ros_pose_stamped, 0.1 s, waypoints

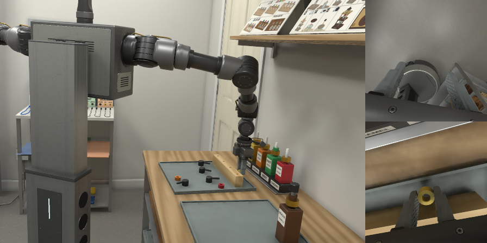R 343 -633 47, 0 0 -100, -85 -52 0, 25. L 428 483 234, 0 0 -100, 70 -72 0, 68. Base. Camera -1164 -762 598, 94 26 -22, 29 -96 7
right_pose: {position: {x: 0.3433, y: -0.6329, z: 0.0467}, orientation: {x: 0.872, y: -0.490, z: 0.001, w: 0.001}}
right_gripper: {position: 0.0250}
left_pose: {position: {x: 0.4275, y: 0.4831, z: 0.2341}, orientation: {x: 0.926, y: 0.377, z: 0.002, w: 0.000}}
left_gripper: {position: 0.0675}
base: {forward: 0.0000, left: 0.0000, turn_left: 0.000}

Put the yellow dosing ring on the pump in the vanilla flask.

right_pose: {position: {x: 0.3602, y: -0.6367, z: 0.0925}, orientation: {x: 0.872, y: -0.490, z: 0.000, w: 0.001}}
right_gripper: {position: 0.0005}
left_pose: {position: {x: 0.4273, y: 0.4840, z: 0.2336}, orientation: {x: 0.926, y: 0.378, z: 0.002, w: 0.001}}
